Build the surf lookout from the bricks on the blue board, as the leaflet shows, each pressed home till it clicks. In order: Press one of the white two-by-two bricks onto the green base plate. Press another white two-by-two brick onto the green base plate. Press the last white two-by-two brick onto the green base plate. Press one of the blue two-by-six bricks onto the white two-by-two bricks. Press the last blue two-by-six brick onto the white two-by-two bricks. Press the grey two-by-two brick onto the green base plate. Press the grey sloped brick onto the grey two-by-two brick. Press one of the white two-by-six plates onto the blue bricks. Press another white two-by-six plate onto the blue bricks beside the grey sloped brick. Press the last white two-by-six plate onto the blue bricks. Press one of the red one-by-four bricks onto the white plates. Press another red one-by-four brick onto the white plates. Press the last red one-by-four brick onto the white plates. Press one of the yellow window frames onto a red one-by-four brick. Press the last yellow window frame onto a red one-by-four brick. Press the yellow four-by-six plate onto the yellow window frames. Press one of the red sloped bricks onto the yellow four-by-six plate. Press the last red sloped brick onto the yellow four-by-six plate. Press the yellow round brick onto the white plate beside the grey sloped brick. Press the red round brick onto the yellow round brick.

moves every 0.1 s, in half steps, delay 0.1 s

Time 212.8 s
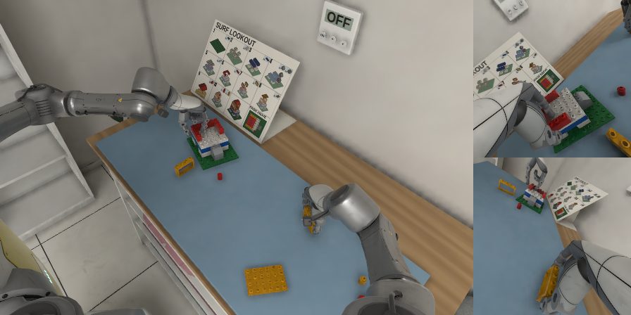C547 R548686369500600500485500599038t512513634i517586635m507547573r489544565e537601267 L464675445502600501411502454016t515472635i516426636m507454579r489457571e353644437

R467460536500496500500t502533494m500500497r500501497 L487462459500488500500t499506500i500494500
R449464561500494500500t502533494m500500497r500501497 L484474445500482500500t499509500i500491500
R438466576500494500500t502533494m500501497 L484492439498480502500t498511499i499490499
R432466585500494500500t502533494r500501498 L485506435498478502500t498511499i499489499
R430466587500494500500t502533494 L483514435498478502500t498511499i500489500
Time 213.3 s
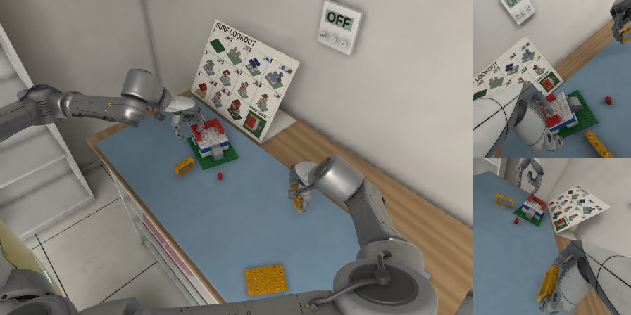C547 R536677384500600500480500598038t512513634i517586635m507548568r489545561e536595281 L461671432502600500420502441035t513484634i516414635m507453580r489457571e356646436

R430466587500492500500t502533494m500501499r499501499 L483524433500478502500t498511500i500489501
R430466587500492500500t502533494 L483532431500480504500e527534484
R430470587500492500500t502533494r500501500 L486534445500484504500i500496500
R430472587502494498500t502533494 L490530467498490502500
R429474589502494498500t502533494 L495522484
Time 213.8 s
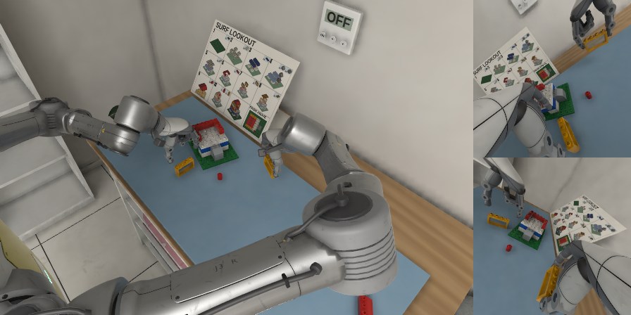C547 R518669408500600499474500596038t512513634i517586635m507549567r489547560e530590303 L457678418500600500430500429051t511495634i516403636m507453580r489457571e360655432

R427476589502492500500t502533494
R427482589500492500500t502533494
R430484587502494498500t502533494
R428486587502494498500t502533494
R428488587502492500500t502533494
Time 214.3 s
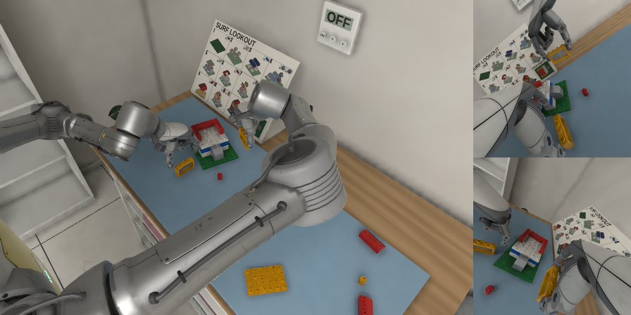C547 R500665431500600499468501595038t512513634i517586635m507549567r489547560e518591326 L457680418500600500430500429052t511496634i516402636m507453580r489457571e360655431

R429490589502492500500t502533494
R432492587502494500500t502533494
R438498576502494498500t502533494
R449504561502496498500t502533494
R469514538t502533494
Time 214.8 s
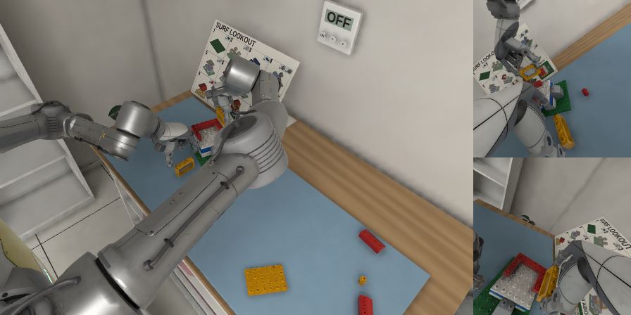C547 R484664452500600499462501592038t512513634i517586635m507549567r489547560e500599346 L457680418500600500430500429052t511496634i516402636m507453580r489457571e360655431

R487526515t502533494
R498524500t502533494
R502512494502498500500t502533494
Rt502533494
R500498496502500500500t502533494
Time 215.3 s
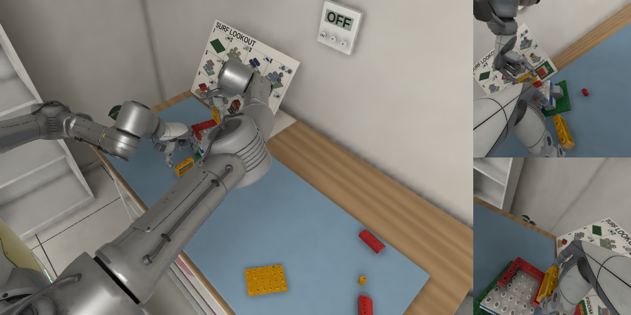C547 R482669455500600500461500592038t512513634i517586635m507549567r489547560e497603348 L457680418500600499430500429052t511496634i516402636m507453580r489457571e360655431

Rt502533494
Rt502533494
Rt502533494
Rt502533494
Rt502533494
R500496494t502533494 L502498496
Rt502533494
Rt502533494
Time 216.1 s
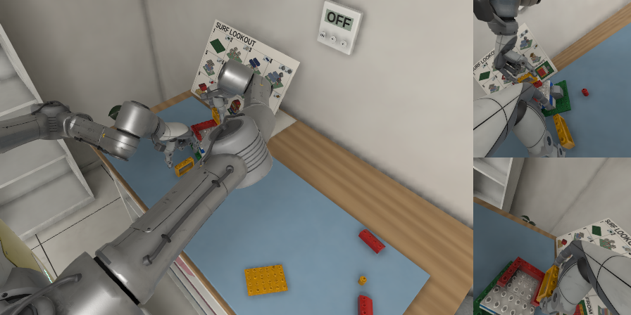C547 R482668455500600500461500592038t512513634i517586635m507549567r489547560e498603348 L457680418500600499430500429052t511496634i516402636m507453580r489457571e360655431

R500498494t502533494
Rt502533494
R500498496t502533494
R498502496t502533494
R498504496498502500500t502533494
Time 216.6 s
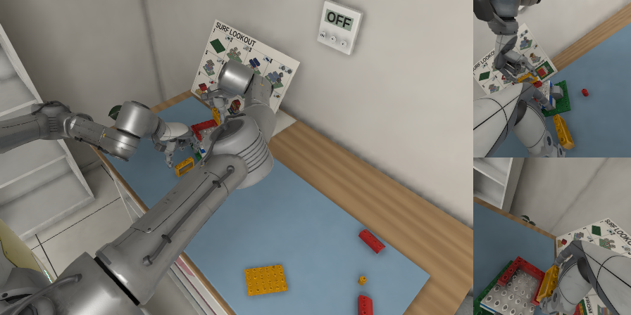C547 R482669455500600500461500592038t512513634i517586635m507549567r489547560e498603347 L457680418500600499430500429052t511496634i516402636m507453580r489457571e360655431

R498506496t502533494
R500504496500500500500t502533494
R498502496t502533494
Rt502533494
R498498494t502533494
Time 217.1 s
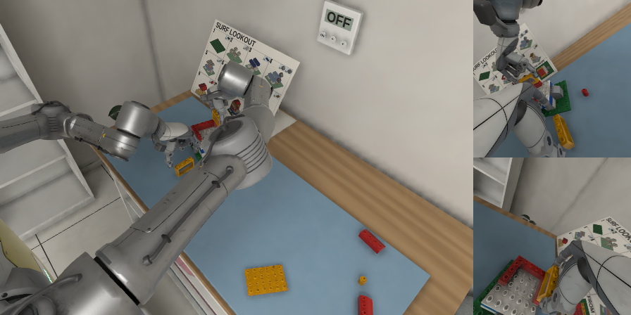C547 R482670454500600500462500592038t512513634i517586635m507549567r489547560e497604348 L457680418500600499430500429052t511496634i516402636m507453580r489457571e360655431

Rt502533494
R502498494t502533494
R504498496t502533494
R502498498t502533494
R498500500t502533494
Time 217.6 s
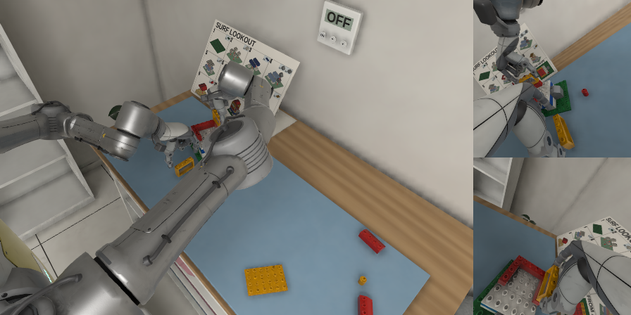C547 R483670454500600500462500592038t512513634i517586635m507549567r489547560e498604348 L457680418500600499430500429052t511496634i516402636m507453580r489457571e360655431

R498504498t502533494
R498510496t502533493
R498516494t502533493
R498522494t502533494
Rt502532494i503468493
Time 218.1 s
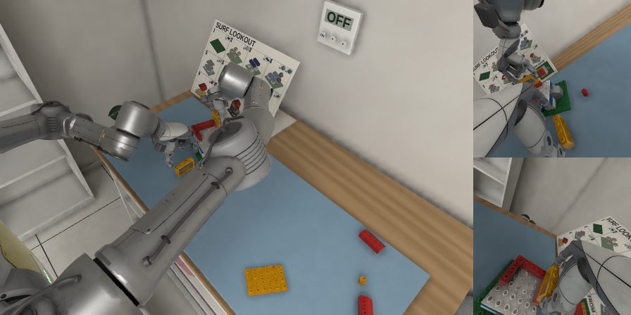C547 R482671455500600500462500592038t512513634i517586635m507549567r489547560e497605348 L457679417500600500430500429052t511496634i516402636m507453580r489457571e360655431

Rt502532494
R498516496t502532494
Rt502532494
R498514496t501523496i502477496 L500504500
R498506496t500507500i500493500 L500520500502500500500
R500498496t500499500i500501500 L500538500t500499500i500501500
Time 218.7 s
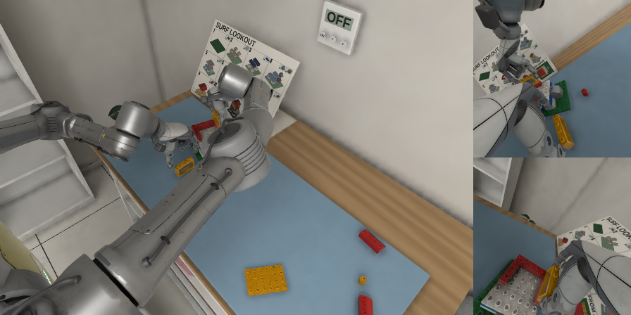C547 R482671455500600500462500592039t512512634i517586635m507549567r489547560e497605348 L457680418500600500430500429052t511496634i516402636m507453580r489457571e360656431

L500542498t500496500i500504500
R500498494i500501500 L500534496t501493500i500508500
Rt500499500 L500518496t500496500i500504500
Rt499497500i500503500 Lt500497500i500504500
Rt499495500i500507500m500499504r500498504 Lt500497500i500503500
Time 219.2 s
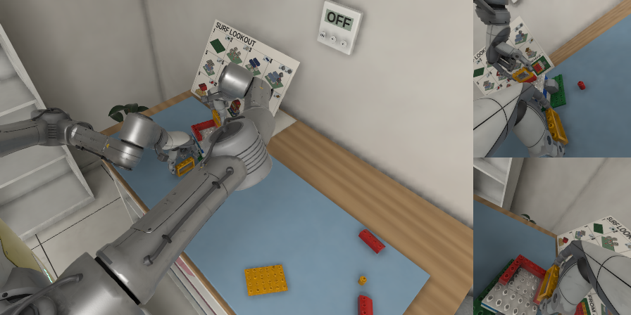C547 R482671454500600500462500592043t512510634i516589635m507549567r489547560e498605348 L457689418500600500430500429043t512490634i516409636m507453580r489457571e358660429

Rt500498500i500505500m500499506r500498505 Li500504500
Rt499496500i500505500m500498508r500498507 Li500504500
Ri500503500m500500506r500499506 Lt500496500i501505500
Rt500498500m500500506r500499505 Lt501484498i502517498m500500497r500500497
Rm500500504r500499503 Lt502472496i503528495
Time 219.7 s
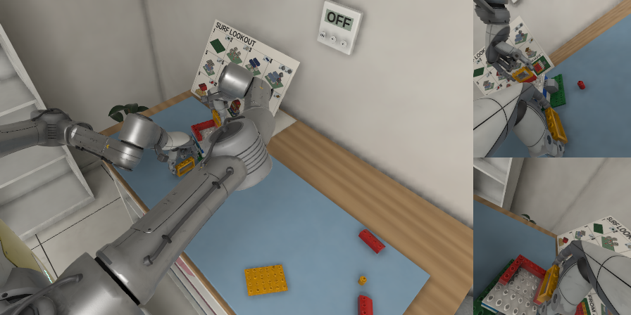C547 R482671454500600500462500592051t511505634i516597635m507547576r489544568e498605348 L457689418500600500430500429040t512489634i516412636m507453580r489457571e358660429

Lt502469494i503530493m500500496r500500497
R500492496m500500501r500500501 L500496498t503467493i503532492m500500497r500500497
R500474496 L500484498500502500500t503467493m500500497r500500497
R503454490 L500472502500508500500t502468494m500500497r500500497
R510442479 L501468508500520500500t502468494m500500497r500499497
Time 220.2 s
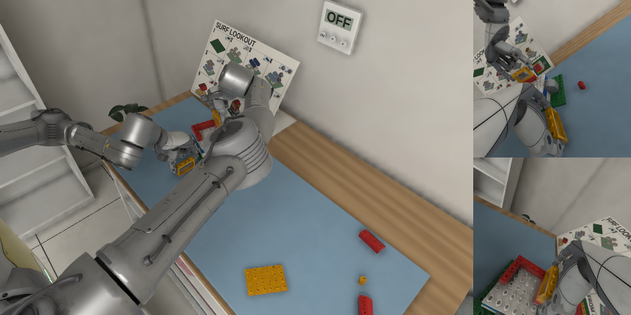C547 R483668454500600500462500592051t511505634i516597635m507547580r489544571e498601347 L458687418500600500429500429037t512487634i517414635m507453574r489457566e358659430

R519444465 L503470512500530500500t503468494m500500497r500499497e480460523
R529460454 L505470516500536500500t503467493m500500497r500499497
R538478443 L505472518500538500500t503467493m500500497
R545492431 L507474521500540500500t503467494m500499498r500499498
R550498421 L505476518500540500500t503467494m500499498
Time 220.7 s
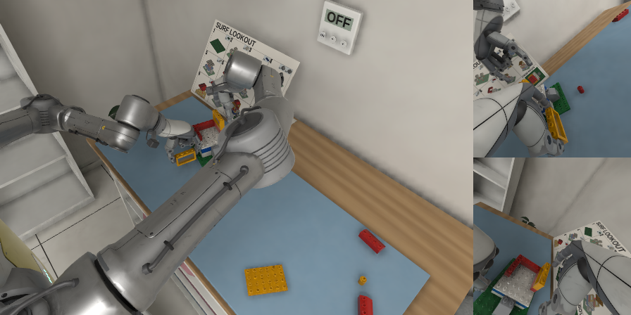C547 R489658444500600500462500592051t511505634i516597635m507547580r489544571e510591336 L458680422500600500412500452037t512487634i517414635m507453569r489455562e352648435

R557504412 L505476518500540500500t503467494m500498499r500498499
R561510404 L505476520500540498500t503467493i502531493
R561514406 L505476520500540498500t503467493
R556516414 L505478518498540500500t503467493
R543512433 L505480520498540500500t503467493
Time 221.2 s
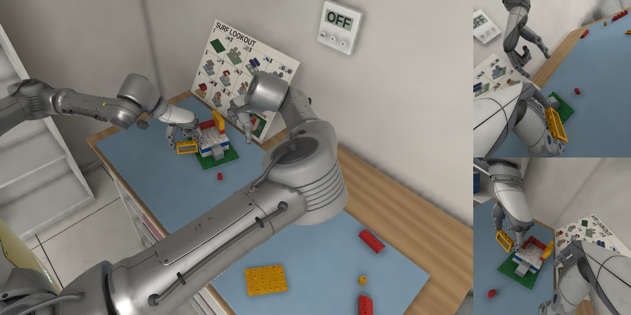C547 R504661422500600500462500592051t511505634i516597635m507547580r489544571e525589315 L460674428500600501401500487038t512487634i516414635m507451568r489453560e349638439

R527508454 L505484520500540500500t503467493
R514504477 L503484520500540498500t503467493
L503484520500540500500t503468493
L503484520500540500500t503468494
L505484518500540500500t503468494
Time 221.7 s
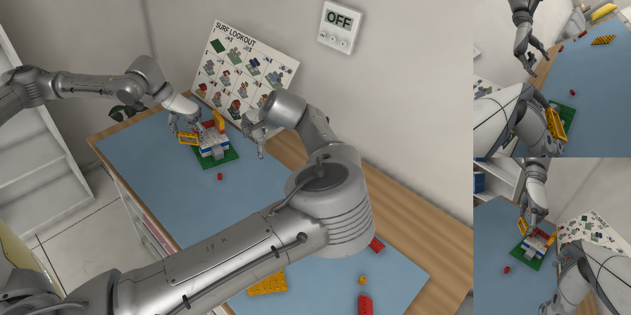C547 R509662414500600500462500592051t511505634i516597635m507547580r489544571e527589309 L461671433500600501403500523038t512487634i516414635m507451568r489453560e350630441

L505486518498540500500t503467494
L505486518500540500500t503467493
L505486518500540500500t503467493
L505488518500538500500t503467493
L505492518500540502500t503467494
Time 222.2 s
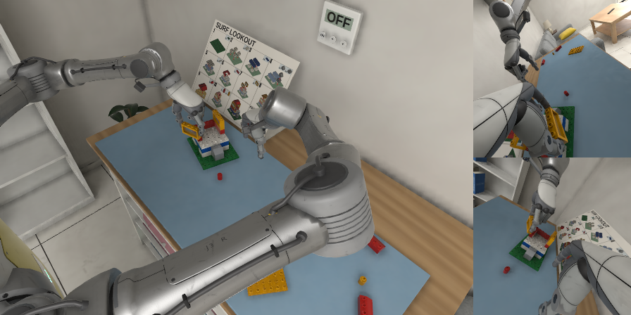C547 R509662414500600500462500592051t511505634i516597635m507547580r489544571e527589309 L463668438500600500417500556038t512487634i516414635m507451568r489453560e358627442

L505494520502540502500t503467494
L505496518500540500500t503467493
L505496518500538500500t503467493
L503498516500536500500t503467493
L503500512502530502500t502467493
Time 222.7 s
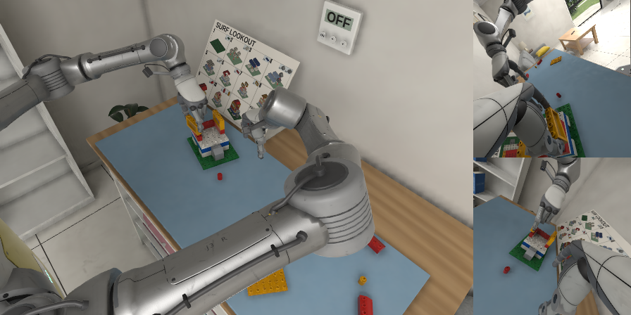C547 R509662414500600500462500592051t511505634i516597635m507547580r489544571e527589309 L464667444501600499442501581038t512487634i516414635m507451568r489453560e370625441

L501506508502520502500t502467493
L500510504502510500500t502467493
L498508500t502468493
Lt502468493
Lt502468494
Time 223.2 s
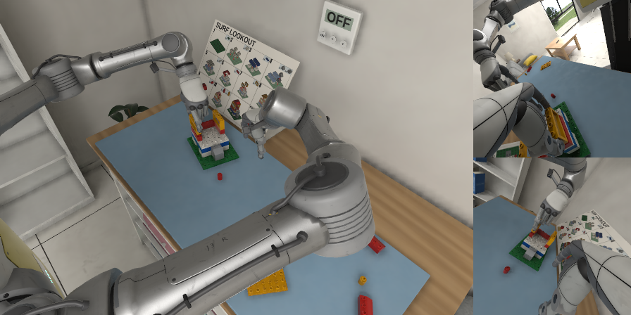C547 R509662414500600500462500592051t511505634i516597635m507547580r489544571e527589309 L464669446500600500453500588038t512487634i516414635m507451568r489453560e374626440

Lt502467494
Lt502467494
R498498498 Lt502467493
R496498500 Lt502467493
L498498500t502467493
Lt502467494
L498498498t502467494
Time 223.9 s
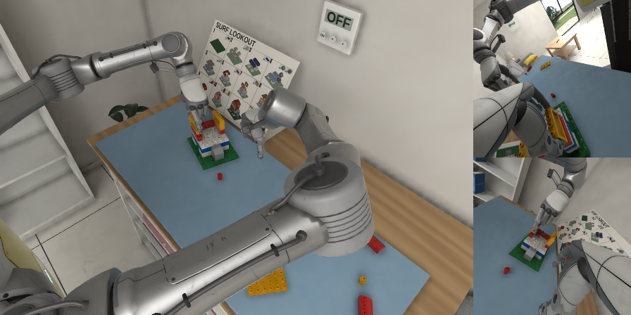C547 R509662414500600500462500592051t511505634i516597635m507547580r489544571e527589309 L464669446500600500452500588038t512487634i516414635m507451568r489453560e374625440

Lt502467493
Lt502467493
L500500496500502500500t502467493
L500502494t501467494
L502504494500502500500t501467494
L500506496t501467493
Lt501467493
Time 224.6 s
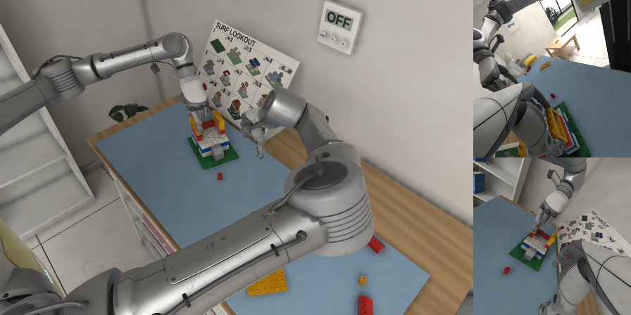C547 R509662414500600500462500592051t511505634i516597635m507547580r489544571e527589309 L465670445500600500454500589038t512487634i516414635m507451568r489453560e375626439

L500500498t501467493
Lt501467493
L498498500t501467493
Lt501467493
L496498498t501468494i504532493
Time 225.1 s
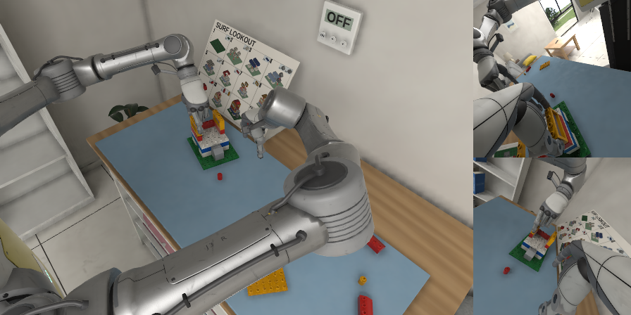C547 R509662414500600500462500592051t511505634i516597635m507547580r489544571e527589309 L465670446500600500454500589038t512487634i516414635m507451568r489453560e375626439

L496498496t501468494
L496498494t501467493
L498502496t501467493
L500508498t501467493
L500514500t501467494
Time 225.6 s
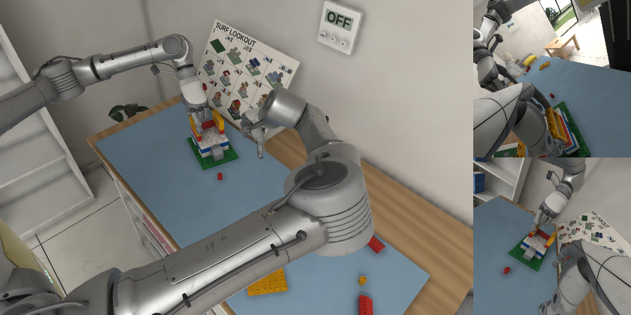C547 R509662414500600500462500592051t511505634i516597635m507547580r489544571e527589309 L465670445500600500454500589038t512487634i516414635m507451568r489453560e375627439

L500520500t501468494
L498520498t501467493
L498516498t501468494
Lt501468494e508500499
Lt502468494
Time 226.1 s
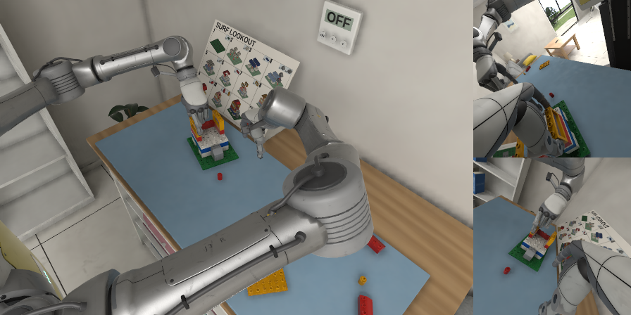C547 R509662414500600500462500592051t511505634i516597635m507547580r489544571e527589310 L465671445501600500453500588038t512487634i516414635m507451568r489453560e375627439

Lt502468494
Lt502468494
Rt500499500i500501500 Lt502468494
Rt499496500i499505500 Lt502468494
Rt499491500i500510500 Lt502468494
Rt498488499i500512499 Lt502468494
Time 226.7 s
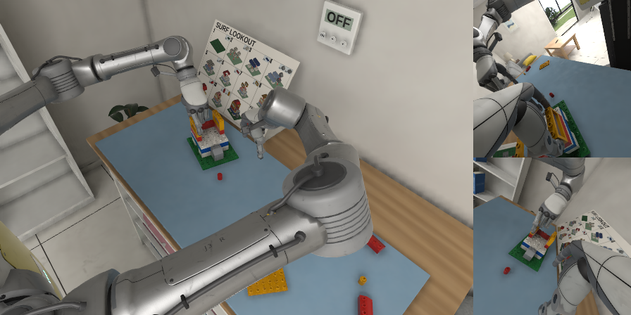C547 R509662414500600500462500592059t510500634i516603636m507547580r489544571e527589310 L465671445501600500453500589038t512487634i516414635m507451568r489453560e375626439

Rt498490499i500509499 Lt502468494
Lt502468494
Lt502468494
Lt502468494
Lt502468494
Lt502468494
Lt502468494
Lt502468494
Lt502468494
Lt502468494
Lt502468494
Lt502468494
Lt502468494
Lt502474496i503526495
L498508498t501490499i501510499
L498500498t500501500i499500500
Li500499500
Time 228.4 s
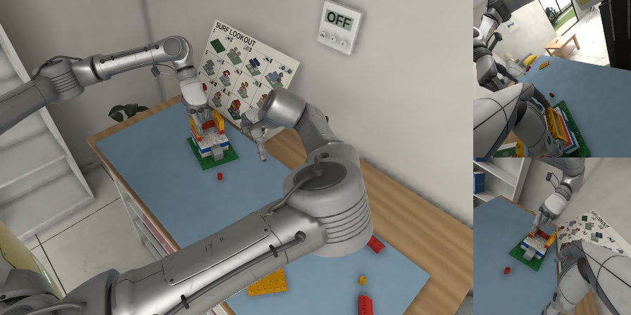C547 R509662414500600500462500592073t509490633i516612634m507547580r489544571e527589310 L465671445501600500453500588040t512488634i517413635m507451568r489453560e375626439

L498498498
L498498498t500501500i500499500
Lt500502500i500498500
Lt499506500i500493500m500501503r500501503
Lt499507500i500491500m500501506r500501505
